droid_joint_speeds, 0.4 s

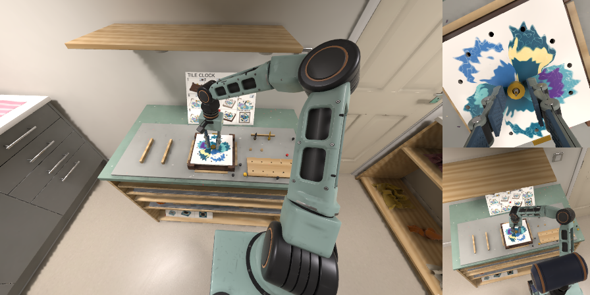R joints 17 48 60 99 -47 62 -112, 488 212 938, 0 0 -100, 14 99 0, 34. Torso joints 358. Base. Camera -3 140 1491, 65 4 -76, 6 -100 0

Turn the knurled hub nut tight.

[0.00, 0.00, 0.00, 0.00, 0.00, 0.00, -0.01, 0.89, 0.000, 0.000, 0.000, 0.000]
